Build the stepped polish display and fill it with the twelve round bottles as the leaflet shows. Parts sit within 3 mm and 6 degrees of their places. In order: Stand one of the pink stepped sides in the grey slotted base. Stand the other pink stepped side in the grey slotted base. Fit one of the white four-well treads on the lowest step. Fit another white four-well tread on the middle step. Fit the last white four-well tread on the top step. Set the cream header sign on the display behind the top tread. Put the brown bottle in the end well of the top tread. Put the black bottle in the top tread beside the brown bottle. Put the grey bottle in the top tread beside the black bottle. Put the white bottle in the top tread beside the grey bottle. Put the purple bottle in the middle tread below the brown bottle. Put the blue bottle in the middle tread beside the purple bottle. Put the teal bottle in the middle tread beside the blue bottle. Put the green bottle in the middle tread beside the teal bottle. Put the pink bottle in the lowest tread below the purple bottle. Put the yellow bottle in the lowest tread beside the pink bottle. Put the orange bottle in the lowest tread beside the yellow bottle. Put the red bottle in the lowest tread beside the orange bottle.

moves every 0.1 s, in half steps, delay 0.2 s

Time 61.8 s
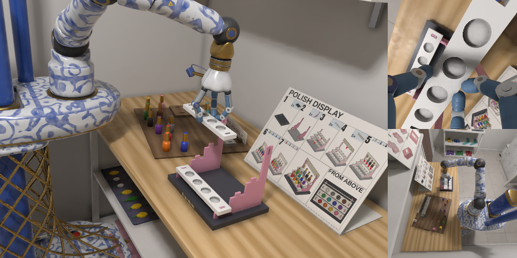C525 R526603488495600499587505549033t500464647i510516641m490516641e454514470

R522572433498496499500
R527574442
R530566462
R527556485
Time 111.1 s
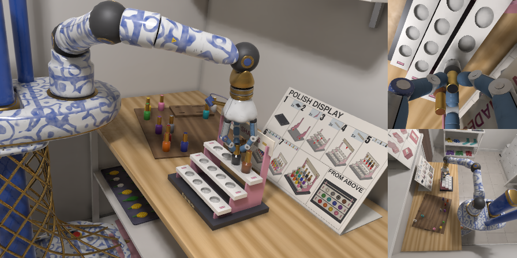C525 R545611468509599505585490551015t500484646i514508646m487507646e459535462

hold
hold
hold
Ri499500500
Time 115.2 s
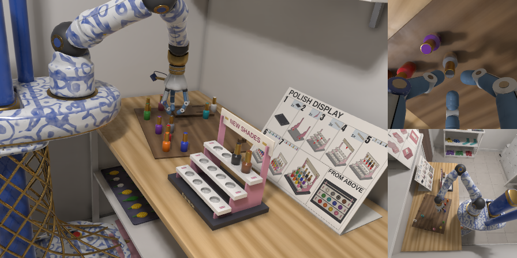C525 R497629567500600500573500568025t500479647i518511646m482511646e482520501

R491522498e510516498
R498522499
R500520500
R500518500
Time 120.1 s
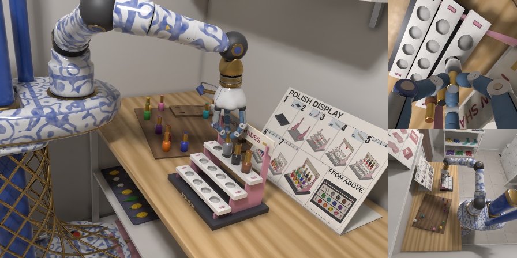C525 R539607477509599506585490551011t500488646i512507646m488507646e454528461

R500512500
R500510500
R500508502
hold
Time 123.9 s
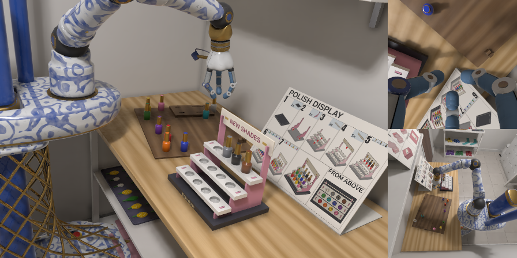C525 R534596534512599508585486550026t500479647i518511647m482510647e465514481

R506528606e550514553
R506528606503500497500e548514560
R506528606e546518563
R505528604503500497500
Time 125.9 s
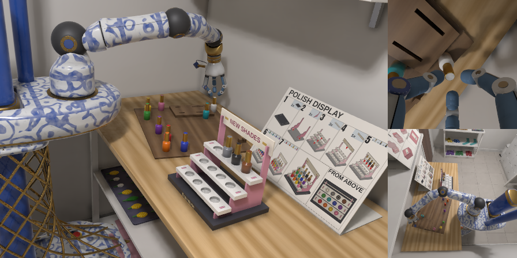C525 R539629630516598513584480550026t500479647i518511647m482510647e493546553

hold
hold
R501516498
R503532497
R502534500
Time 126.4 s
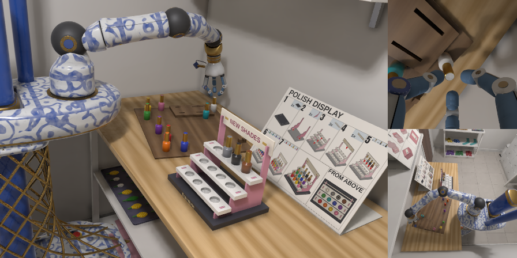C525 R539629630516598513584480550026t500479647i518511647m482510647e493545553

R500524500
R498514500
hold
R500500500
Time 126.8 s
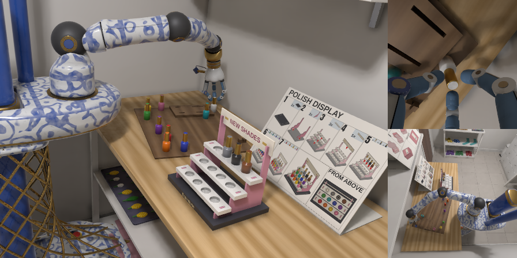C525 R540636630516598513584480550026t500479647i518511647m482510647e493549553

hold
Rt500503500i497498500m502499500
Rt500505500i495497500m504497500
Rt500505500i495497500m504497500
Rt500505500i495497500m505497500
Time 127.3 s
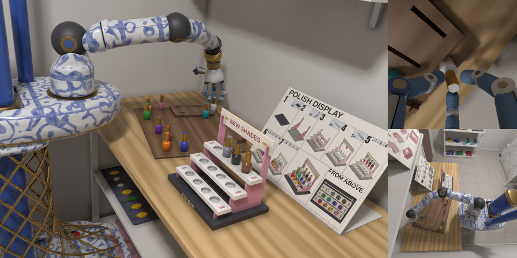C525 R540637630516598513584480550023t500481647i517510647m483510647e493549553

Rt500503500i498499499m503499500
Rt500507497i491495495m509495496
Rt500512493i483490489m516491490
Rt500513492i482490488m517490488
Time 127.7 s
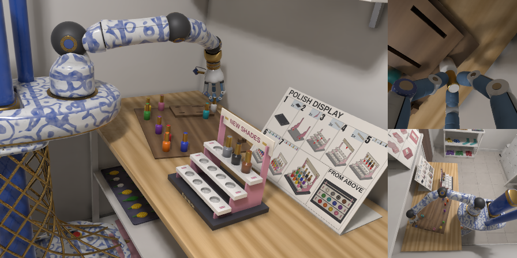C525 R540636630516598513584480550013t500486647i513507647m487507647e493549553

R500496498i483491490m516491490
R502478491t500513493i482490489m518490489
R504458483t500516491i479488486m521488486
R505448455t500517490i477487484m522488484
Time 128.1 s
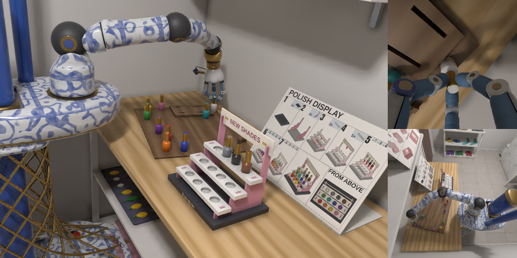C525 R540636630516598513584480550011t500487645i511506646m488506646e493549553

R507450428t500518490m523487484
R506454408t500519489i476487483m524487482
R502458401t500521487i473485480m527485479
R495462398
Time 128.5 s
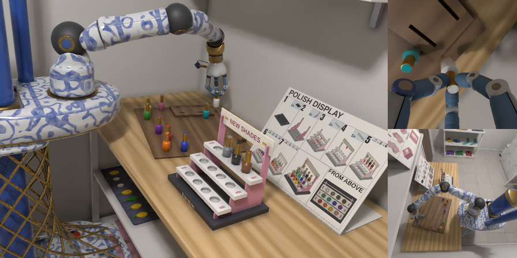C525 R541625618516598513584479550010t500487645i511506645m488506646e494541544

R489466398
R483468397t500521487
R481468398
R479470398497500503500
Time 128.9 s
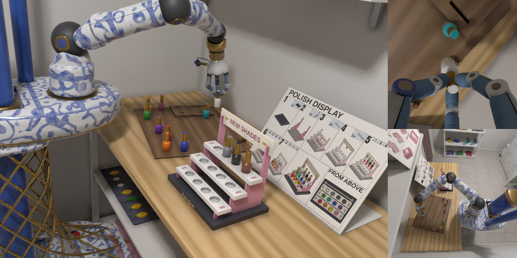C525 R539617594516598514584479550010t500487645i511506645m488506645e490527518

R478470396
R480470396
R480470396
R479472398
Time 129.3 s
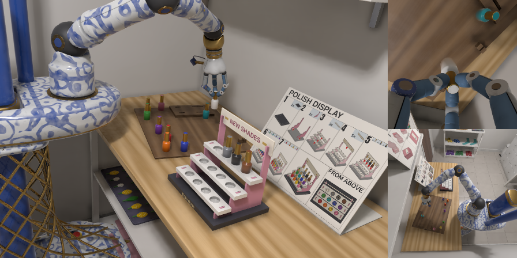C525 R535611574516598513584480550010t500487645i511506645m488506645e484521505

R479472398
R480474396
R478476396
R476478397498500500500
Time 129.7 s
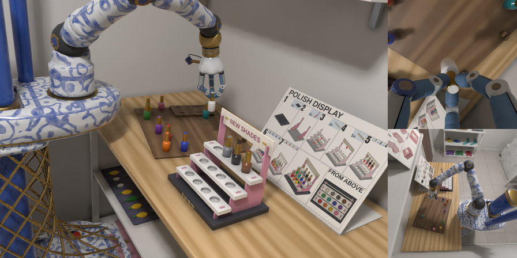C525 R530604552516598513584480550010t500487645i511506645m488506645e472515489

R476478397
R479480398
R483480397499500502500
R487484396
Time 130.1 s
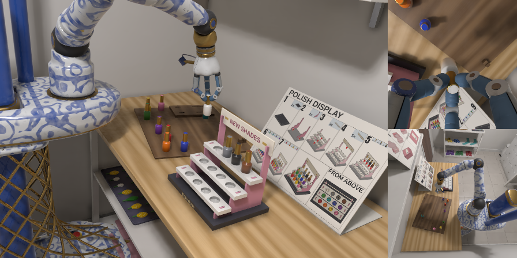C525 R525600529516598512584480550010t500487645i511506645m488506645e457512475

R494488394
R509496395e466528463
R524506399
R538518414
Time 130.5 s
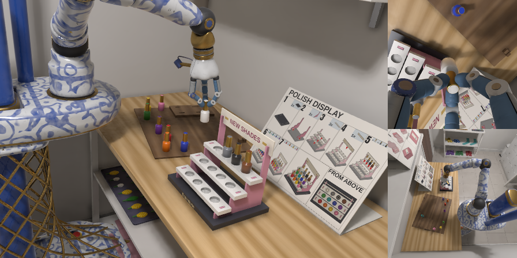C525 R523596506515598512584481550010t500487645i511506645m488506645e444513465

R545528431
R539536459
R529536483498500499500m528484478
R516522496
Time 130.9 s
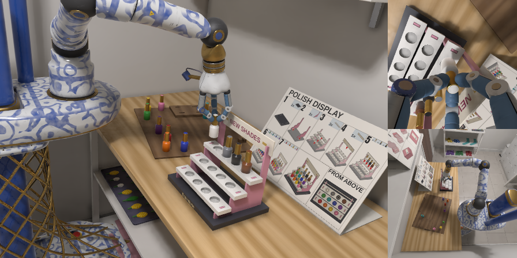C525 R530601489514598512584482550010t500487645i511506645m488506645e444521460

R504508501
hold
hold
hold
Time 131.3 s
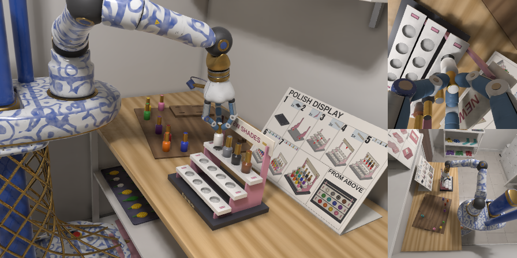C525 R533605488515598511584482551010t500487645i511506645m488506645e447525460

hold
R503504503
R505510505
R505512503
R502508500
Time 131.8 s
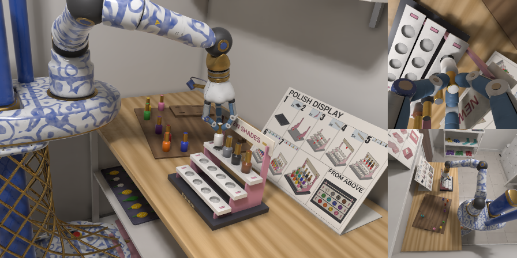C525 R534607488515598511584482551010t500487645i511506645m488506645e448525460

R500508500
R500510500
R500510500
R500510500
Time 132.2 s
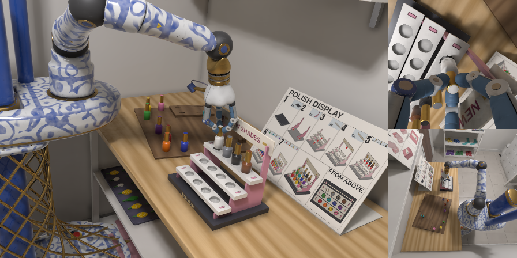C525 R534608489515598511584482551010t500487645i511506645m488506645e449526460

R500510500
R500508500
R500504500
hold
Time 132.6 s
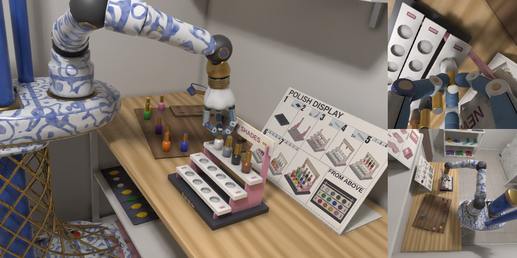C525 R534611488515598511584482551010t500487645i511506645m488506645e449527459

hold
Rt500511495i485492492m515491491
Rt500500501i499500500m501500500
Rt500499500i501500500m499500500
Rt500499499i501501499m499501499
Rt500498499i501500499m499500499
Rt500498500i502501500m498501500
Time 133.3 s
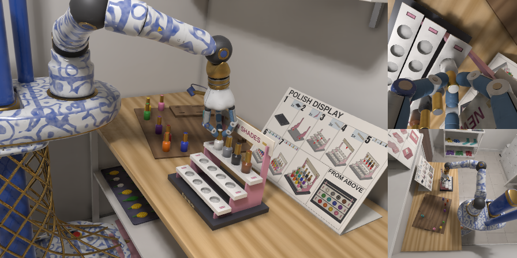C525 R534611488515598511584482551014t500485646i513507646m486507646e449527459

Rt500497500i503501500m497501500
Rt500498500i502501500m498501500
Ri502501500m499501500
Rt500498501i502502501m499501501
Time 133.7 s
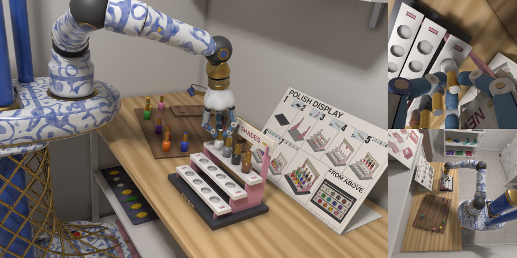C525 R534611488515598511584482551019t500483645i515508646m484508646e449527459

Rt500498501m499502501
Rt500498501
Ri501501500m499501500
Rt500499500
Rt500499500
R498488499
R495468497
R487458499
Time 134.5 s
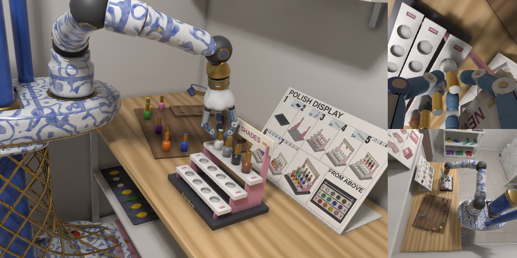C525 R534611488515598511584482551025t500479646i518511646m482510646e449527459

R478460503
R467472518499500502500
R456490540497500505500
R449506560497500505500e490476511
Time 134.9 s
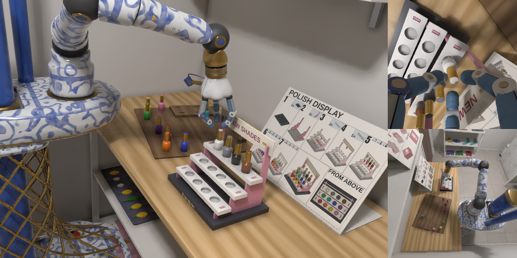C525 R529602490515598511584482551025t500479647i518511646m482511646e444521460

R445518576498500507500e499476515
R445524584498500507500e510476522
R446526588496500507500e517476527
R447526587496500507500
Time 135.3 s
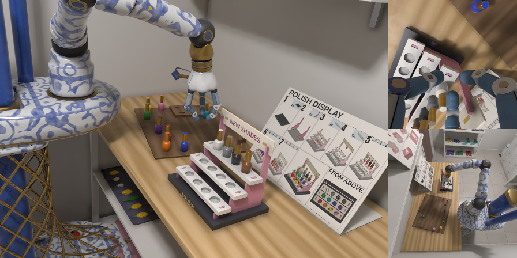C525 R519605503511599508585486551025t500479647i518511646m482511646e443517462

R449526587498500507500
R449526587498500507500
R447526587497500505500
R449526587497500505500
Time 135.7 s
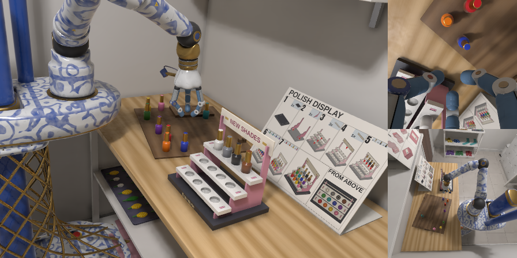C525 R508610522507600505586491551025t500479647i518511646m482511646e448511470

R449528587498500507500e553496549
R449528587498500507500e558502552
R449530585498500507500e558504560
R450532582497500505500e558508566
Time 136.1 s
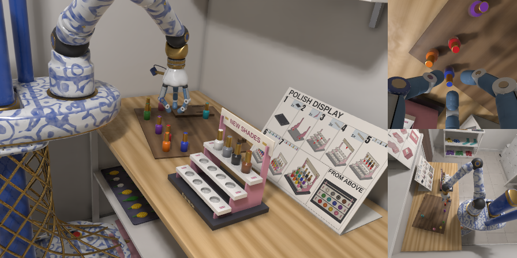C525 R497616541503600502586496551025t500479647i518511646m482511646e458508481

R453536578
R462538561500500502500
R477540539500500502500
R488532517
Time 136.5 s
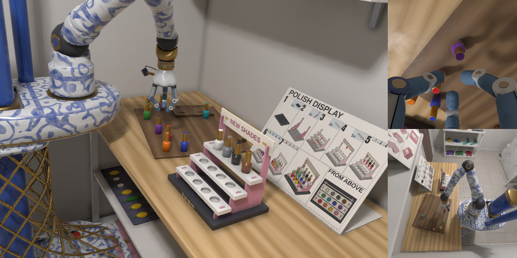C525 R486624558501600500586499551025t500479647i518511646m482511646e471509495

hold
R498502500
hold
hold
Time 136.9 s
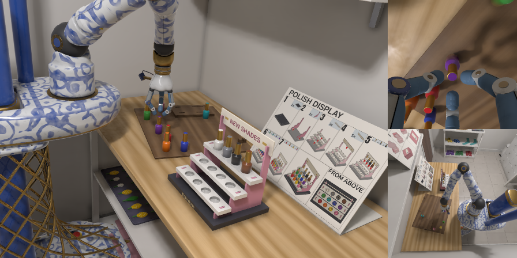C525 R484629562500600500586500551025t500479647i518511646m482511646e477512501

R500516500
R500530500
R500532502
R500526500
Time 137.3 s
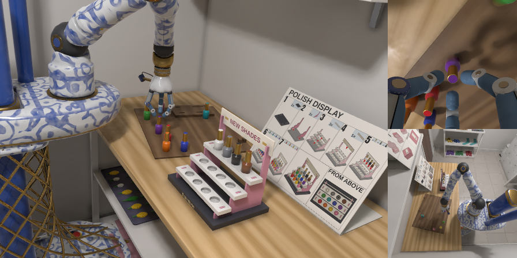C525 R484632562500600500586500551025t500479647i518511646m482511646e478513502

R500514500
hold
hold
Rt500503500i498499500m502499500
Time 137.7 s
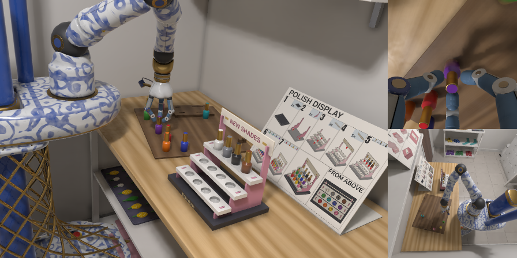C525 R484636562500600500586500551025t500479647i518511646m482511646e481517503

Rt500505500i496497500m504498500
Rt500505500m504498500
Rt500505500i496497500m504497500
Rt500504500i496498500m504497500
Rt500503499i496498498m504498498
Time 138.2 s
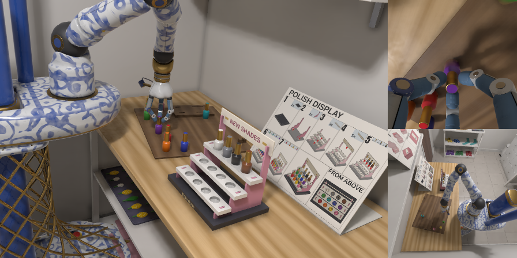C525 R484636562500600500586500551018t500484647i515509647m485509647e481517503

Rt500511494i486492491m514492491
Rt500519489i477487484m523487484
R500496498t500519489i477487484m523486484
R500474494t500519489i476486483m524486483
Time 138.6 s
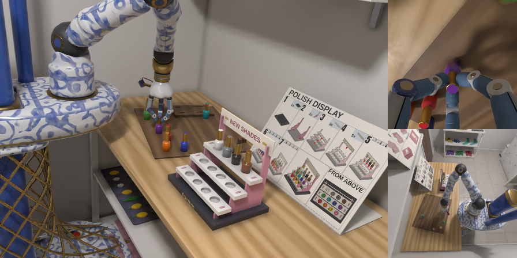C525 R484636562500600500586500551012t500487646i512507646m488507646e481517503

R505448486t500519488i476486482m524486482
R511428468
R519420450
R524426432502500500500t500520488i475485481m525485481
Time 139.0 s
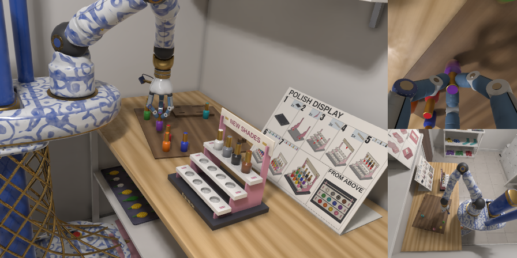C525 R484631561500600500586500551010t500488646i511506645m488507645e477513501

R528438421m526484480
R534456411500500498500t500521487i474485480
R541474407
R546484404500500500500
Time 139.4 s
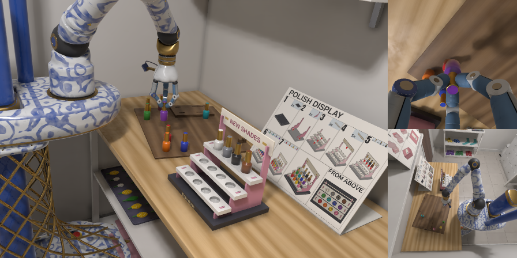C525 R489615547501600501586499551010t500488645i511507645m489507645e460505487

R548488402502500500500e459524442
R548490402500500498500e465526449
R548492404499500496500
R551494405
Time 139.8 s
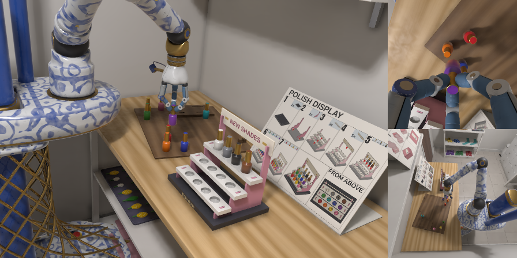C525 R499610526501600502586498551010t500488645i511507645m489507645e449507474

R550494403500500498500
R550494403500500498500
R551496405
R553496405499500496500
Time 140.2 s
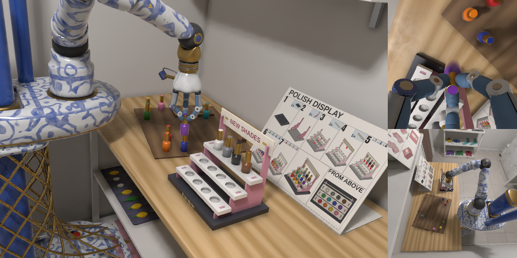C525 R510609502502600503586496551010t500488645i511507645m489507645e443515464

R555496406
R555498406
R557500407500500498500
R557500407499500496500
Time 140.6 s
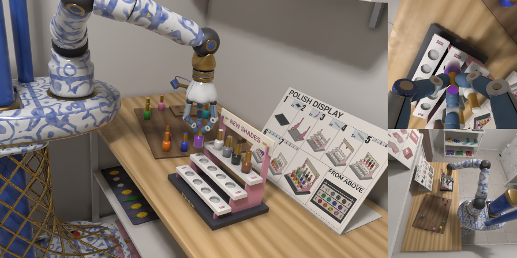C525 R520608484504600503586495551010t500488645i511507645m489507645e443520460

R558502409
R558506418
R555514431
R544524454
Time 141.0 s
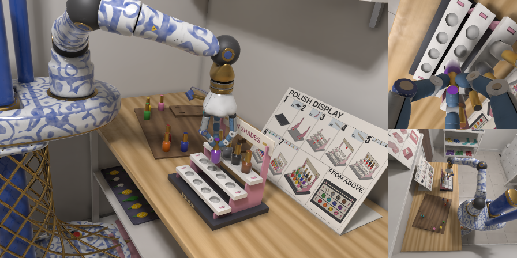C525 R531608464504600504586494551010t500488645i511507645m489507645e449529458

R530528478
R517520496
R506506500500500498500
R500500502
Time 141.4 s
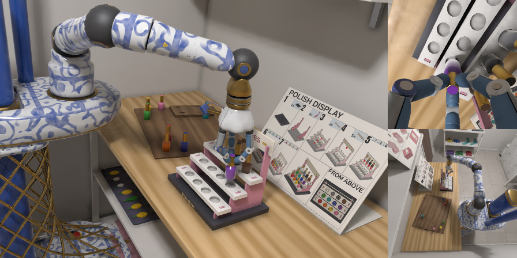C525 R540613453504600504586495551010t500488645i511507645m489507645e458537460

hold
hold
hold
R500508500t500520488i475484481
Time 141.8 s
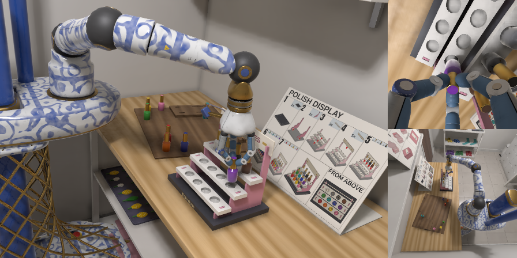C525 R541614453505600504586494551010t500488645i511507645m489507645e458538460

R498516499
R498516499
R498512499
R500512500
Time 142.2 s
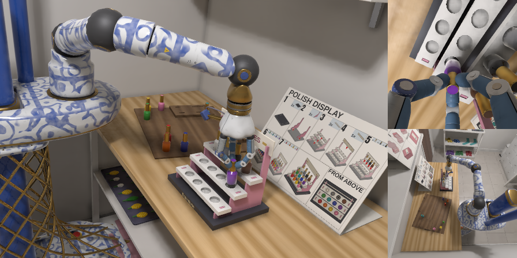C525 R541617453505600504586494551010t500488645i511506645m489507645e458539459

R500512500
R500510500
R500508500
R500506500
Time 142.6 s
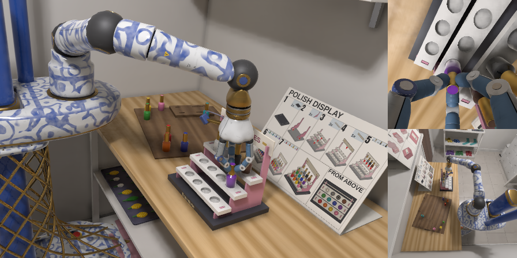C525 R541619452505600503586494551010t500488645i511506645m489507645e458540459

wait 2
Rt500516491i480488486m520488486
Rt500505497i493496496m507496496
Rt500499500i501500500m499500500
Rt500499500m499501500
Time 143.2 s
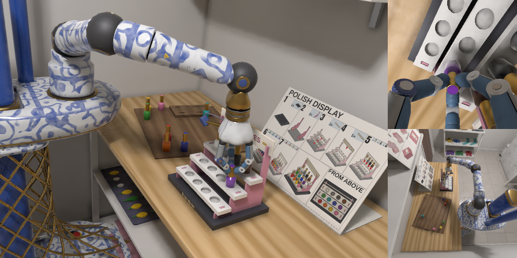C525 R541620452505600503586494551011t500487646i512507646m488507646e458541459

Rt500499500i501501500m499501500
Rt500498500i501501500m499501500
Rt500496500i503502500m497501500
Rt500497500
hold
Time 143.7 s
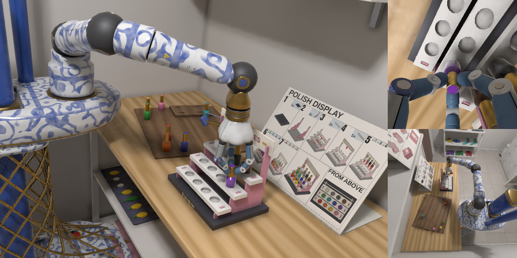C525 R541620452505600503586494551016t500484646i514508646m486509646e458541459

hold
Rt500499500i501501500m499501500
Rt500498500m499501500
Rt500498501i501501501
Rt500498501i501501501m499501501
hold
R500496500
R498478500
